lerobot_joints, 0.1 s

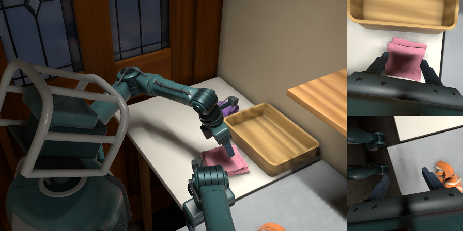R joints 132 40 -107 125 -61 67 -25, 344 -75 956, 12 24 -96, 96 21 17, 80. L joints 95 51 -82 109 76 -90 61, 510 225 905, 39 4 -92, 8 -100 -1, 80. Torso joints 244. Base. Camera 107 -611 1731, 21 76 -61, 96 -27 0
{"right_j1.pos": 132.5, "right_j2.pos": 40.1, "right_j3.pos": -106.8, "right_j4.pos": 124.6, "right_j5.pos": -61.0, "right_j6.pos": 67.4, "right_j7.pos": -24.6, "right_grip.pos": 73, "left_j1.pos": 95.3, "left_j2.pos": 51.2, "left_j3.pos": -82.2, "left_j4.pos": 109.1, "left_j5.pos": 76.3, "left_j6.pos": -89.7, "left_j7.pos": 61.4, "left_grip.pos": 72, "t1.pos": 244.4, "forward.pos": 0.0, "left.pos": 0.0, "turn_left.pos": 0.0}

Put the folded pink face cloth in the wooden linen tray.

{"right_j1.pos": 132.5, "right_j2.pos": 40.1, "right_j3.pos": -106.8, "right_j4.pos": 124.7, "right_j5.pos": -61.0, "right_j6.pos": 67.4, "right_j7.pos": -24.6, "right_grip.pos": 73, "left_j1.pos": 91.5, "left_j2.pos": 51.2, "left_j3.pos": -83.6, "left_j4.pos": 110.9, "left_j5.pos": 72.8, "left_j6.pos": -86.8, "left_j7.pos": 63.9, "left_grip.pos": 72, "t1.pos": 244.3, "forward.pos": 0.0, "left.pos": 0.1, "turn_left.pos": 0.0}
